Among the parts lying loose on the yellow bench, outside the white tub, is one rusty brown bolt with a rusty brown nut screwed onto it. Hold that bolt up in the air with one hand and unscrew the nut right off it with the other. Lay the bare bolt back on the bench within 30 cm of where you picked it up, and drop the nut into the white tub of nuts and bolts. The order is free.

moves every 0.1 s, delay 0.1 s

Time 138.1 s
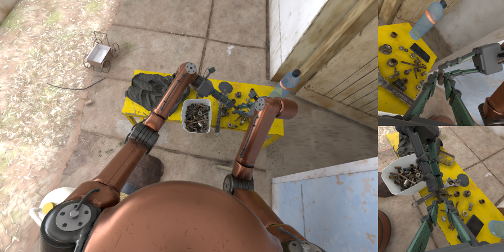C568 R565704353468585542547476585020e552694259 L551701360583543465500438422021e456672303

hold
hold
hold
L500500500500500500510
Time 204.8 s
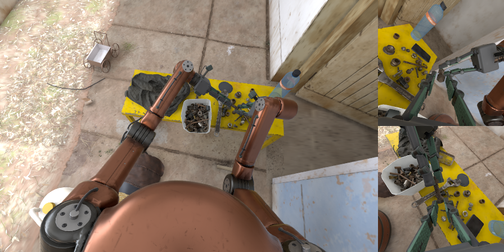C568 R565704353468585542547476585020e552694259 L548699361583544466495445417031e452671304

L500499500561532474500
L500499500566535472500
L500499500568535471500
L500499500569536471500
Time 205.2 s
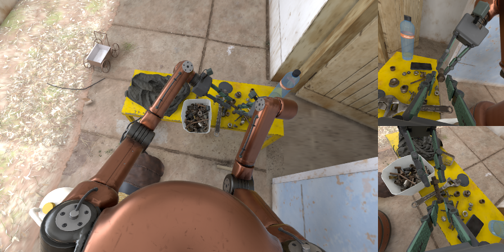C568 R565704353468585542547476585020e552694259 L548699362583544466457512410031e452671304

L500500500569536471500
L500499500569536471500
L500499500569536471500
L500499499568536471500
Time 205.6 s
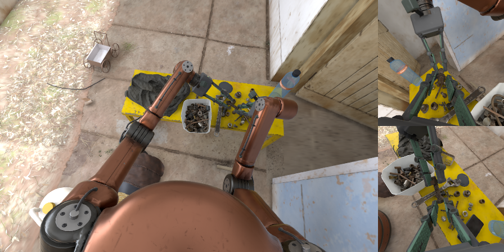C568 R565704353468585542547476585020e552694259 L548699362584543466446576464031e451671304

L500500499569536471500
L500500499569536471500
L500500500569536471500
L500499500569536471500
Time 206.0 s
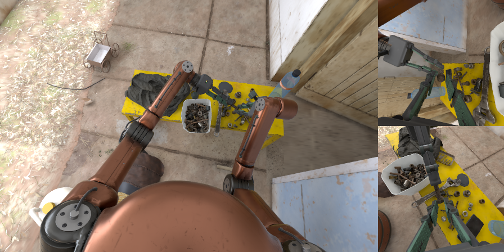C568 R565704353468585542547476585020e552694259 L548699361584543466474586544031e450670305

L500499500568536471500
L500499500568536471500
L499500500568536471500
L499500500569535471500
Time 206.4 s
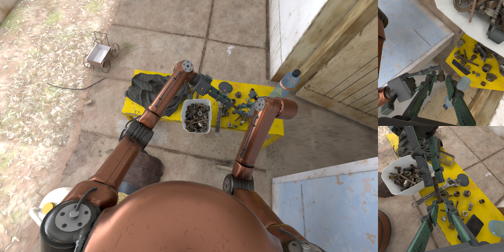C568 R565704353468585542547476585020e552694259 L548699362583543465520535592031e451670305

L500500500569535471500
L500499500569535471500
L500499500569536471500
L500499500569536471500
